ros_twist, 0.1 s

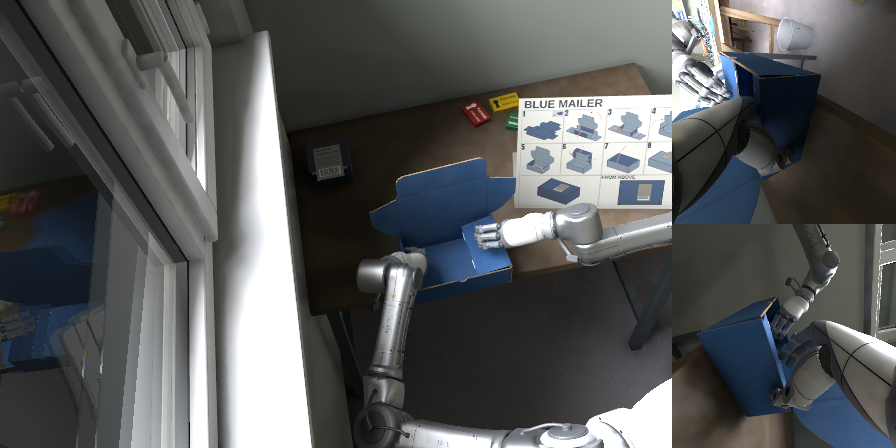R 688 64 880, 67 26 -70, -4 95 32, 47, tips 13 19 134, 25 84 135, 6 81 136, -11 82 131. L 743 283 839, 75 -5 -66, 29 92 27, 4, tips 17 -41 133, 24 -63 133, 5 -58 135, -11 -57 129. Base. Camera -125 539 2373, 56 -7 -82, -34 -93 -15

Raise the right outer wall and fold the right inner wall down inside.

right_twist: {linear: {x: 0.058, y: -0.021, z: -0.037}, angular: {x: -0.21, y: 0.01, z: 0.13}}
right_gripper: {position: 0.042}
right_thumb: {thumb_x: 0.000, thumb_y: -0.010, thumb_z: 0.001}
right_index: {index_x: -0.001, index_y: -0.015, index_z: 0.000}
right_middle: {middle_x: 0.000, middle_y: -0.025, middle_z: 0.000}
right_ring: {ring_x: 0.000, ring_y: -0.025, ring_z: 0.000}
left_twist: {linear: {x: 0.000, y: 0.000, z: 0.000}, angular: {x: 0.00, y: 0.00, z: 0.00}}
left_gripper: {position: 0.001}
left_thumb: {thumb_x: 0.000, thumb_y: 0.000, thumb_z: 0.000}
left_index: {index_x: 0.000, index_y: 0.000, index_z: 0.000}
left_middle: {middle_x: 0.000, middle_y: 0.000, middle_z: 0.000}
left_ring: {ring_x: 0.000, ring_y: 0.000, ring_z: 0.000}
cmd_vel: {linear: {x: 0.000, y: 0.000}, angular: {z: 0.00}}
